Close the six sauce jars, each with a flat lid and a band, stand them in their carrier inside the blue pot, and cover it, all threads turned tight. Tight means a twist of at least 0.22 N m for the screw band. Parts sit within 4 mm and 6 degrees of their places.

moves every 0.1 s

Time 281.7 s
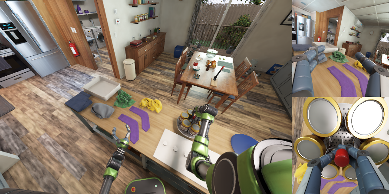C546 R608693365499600501506501400000t500492643i512502644m488500644e569656274 L451682338474484595596489525076t500547645i512454647m488453647e442657202

R500475438499497499500
R501469438
R501456438499497499500
R500456438
R500458438500497500500
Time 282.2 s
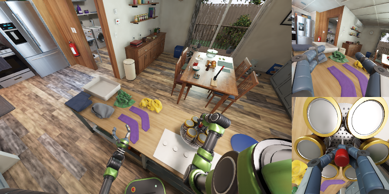C546 R608683340500600501509501400000t500492643i512502644m488500644e563661259 L451682339474484595596489525076t500547645i512454647m488453647e442657202

R499464437
R500467437499497500500
R500468438
R500469439499497499500
R500471443
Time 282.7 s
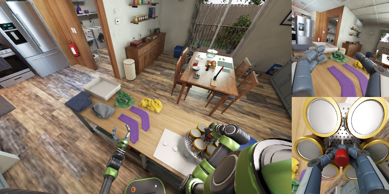C546 R609675318499600501512501401000t500492643i512502644m488500644e557662249 L451682339474483595596489525076t500547645i512454647m488453647e442657203

R499473449499498499500
R499476459499498500500
R499480468
R499484479
R499487488
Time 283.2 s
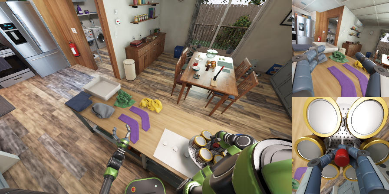C546 R610669302500600500515500401000t500492643i512502644m488500644e552662245 L451682339474483595596489525076t500547645i512454647m488453647e442657203

hold
R498490497
hold
hold
B499498500
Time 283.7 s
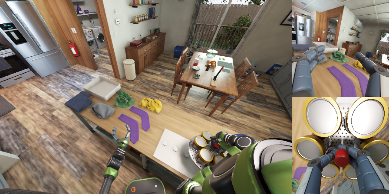C546 R610669301499600500515500401000t500492643i512502644m488500644e552662245 L451682339474484595596489525076t500547645i512454647m488453647e442657203

B495493499
B490485498
R501491497 B484476497
B479468496
B474462494
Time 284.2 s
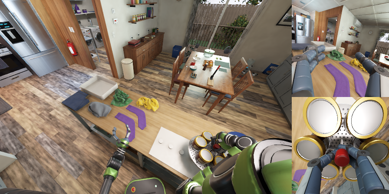C546 R611669300500600500515500401000t500492643i512502644m488500644e552662245 L452682339474484595596489525076t500547645i512454647m488453647e442657203

B471456493
B467451493
R499491499 B464446493
B462443492
B461441492
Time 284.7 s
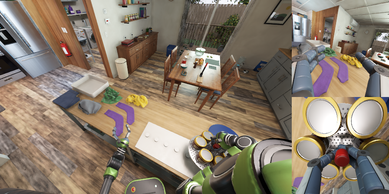C546 R610669301500600500515500401000t500492643i512502644m488500644e549662247 L452682339474484595596489525076t500547645i512454647m488453647e439657204

B460441492
B460441492
B461442491
B463444492
B466448493
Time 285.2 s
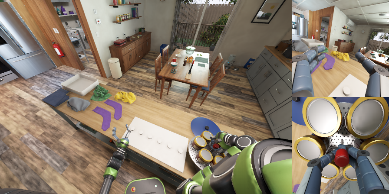C546 R610670301499600500515500401000t500492643i512502644m488500644e548662247 L451682339474483595596489525076t500547645i512454647m488453647e438657205

B469453494
B473459494
B477465495
B481472496
B486480497
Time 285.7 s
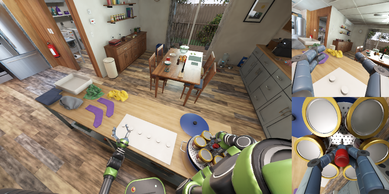C546 R609670301499600500515500401000t500492643i512502644m488500644e549662246 L450681339474483595596489525076t500547645i512454647m488453647e440657204

B492488498
hold
R495489501499500499500
R496490501
hold
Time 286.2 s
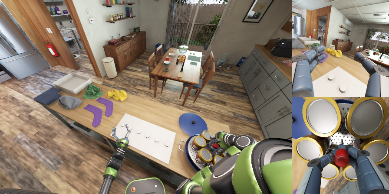C546 R609669301500600500515500401000t500492643i512502644m488500644e552662245 L451682339473484595596489525076t500547645i512454647m488453647e443657203

hold
hold
hold
hold
hold
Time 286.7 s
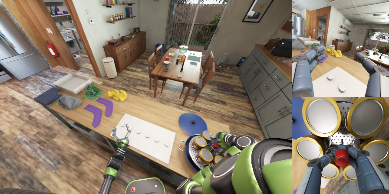C546 R610670301500600500515500401000t500492643i512502644m488500644e551662245 L451682339474483595596489525076t500547645i512454647m488453647e442657203

hold
hold
hold
hold
R501494500500495500500
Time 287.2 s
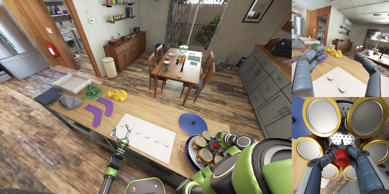C546 R610670301500600500515500401000t500492643i512502644m488500644e552662245 L451682339474484595596489525076t500547645i512454647m488453647e442657203

R502499502500490500500
R502506502500490500500
R501512501
R499519500
R498524498
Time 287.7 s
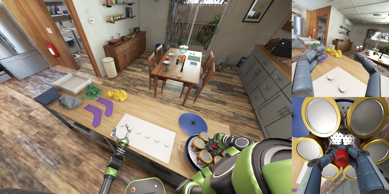C546 R611678302500600500524500403000t500492643i512502644m488500644e551662244 L451682339474484595596489525076t500547645i512454647m488453647e442657203

R497531497
R498536497
R498537497
R498534498
R498525498
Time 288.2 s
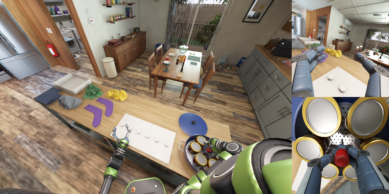C546 R611694302500600500524500403000t500492643i512502644m488500644e545661241 L451682339474484595596489525076t500547645i512454647m488453647e442657203

R498516498
R498506498
R498499498
R498495499
hold
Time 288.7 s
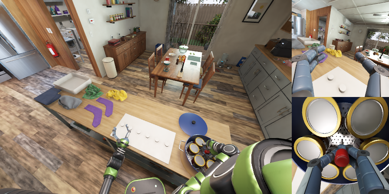C546 R611702302500600500524500403000t500492643i512502644m488500644e543661239 L451682339474484595596489525076t500547645i512454647m488453647e442657203

hold
hold
R499490498
hold
hold
hold
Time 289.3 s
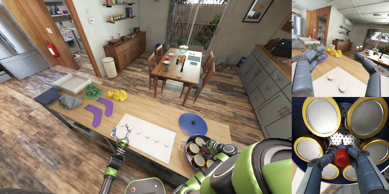C546 R611702302500600500524500403000t500492643i512502644m488500644e543661239 L451682339474484595596489525076t500547645i512454647m488453647e442657203

R497495496
R497501495
R497508495
R497512496500500499500
R498513498
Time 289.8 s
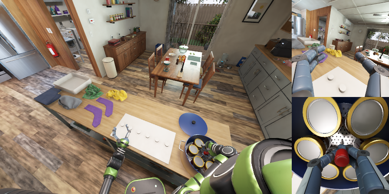C546 R611707301500600500524500403000t500492643i512502644m488500644e542661239 L451682339474484595596489525076t500547645i512454647m488453647e442657203

R498512498
R499507499
R499503499
R499500499
R498498498
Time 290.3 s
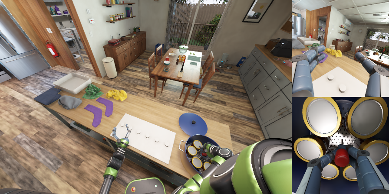C546 R611714301500600500524500403000t500492643i512502644m488500644e541661238 L451682339474484595596489525076t500547645i512454647m488453647e442657203

R498497498
R498497498
hold
hold
hold
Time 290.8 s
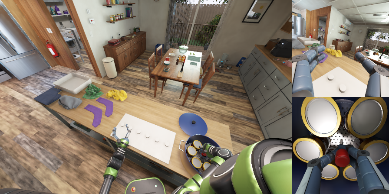C546 R611716302500600501524501403000t500493643i512502643m488500644e541661239 L452682340474483595596489525076t500547645i512454647m488453647e443657204

R498491498499498500500
R497487497499497500500
R497484497499497500500
R497482497
R498482498
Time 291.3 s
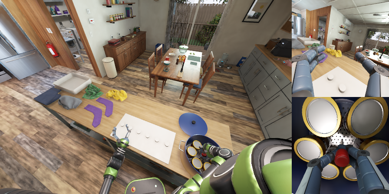C546 R610714301500600500527500404000t500493643i512502644m488500644e541661238 L451682339474484595596489525076t500547645i512454647m488453647e442657203

hold
R499490499
R499494499
R499497499
R499497499
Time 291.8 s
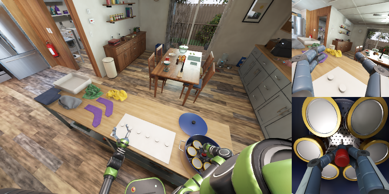C546 R610715301500600500527500404000t500493643i512502644m488500644e541661238 L451682339474484595596489525076t500547645i512454647m488453647e442657203

R499497499
R499496498
R498495498
hold
hold
hold
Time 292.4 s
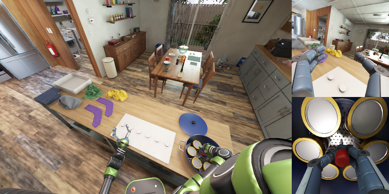C546 R611716301500600501527501404000t500493643i512502643m488500644e541661239 L452682340474484595596489525076t500547645i512454647m488453647e443657204

R498502498t500511495i500493497m500491496
R498501498t500500501i500499500m500499500
R498500498t500498500i500501500m500501500
Rt500497500i500503500m500502500
R498499499t500497499i500504500m500503499
R498498499t500491500i500512501m500513500
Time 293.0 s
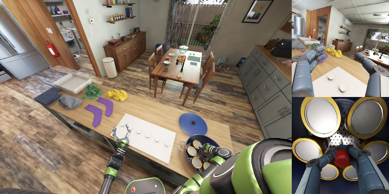C546 R611716301501600500527500404000t500489643i512504643m488503645e542661239 L452682340474483595596489525076t500547645i512454647m488453647e443657204

R498496498t500482502i500523503m500521501
R498495498500500500500t500485502i500528502m500526501
R498494498i500519501m500518501
R499493499i500506501m500507501
R500489499i500498501m500500501
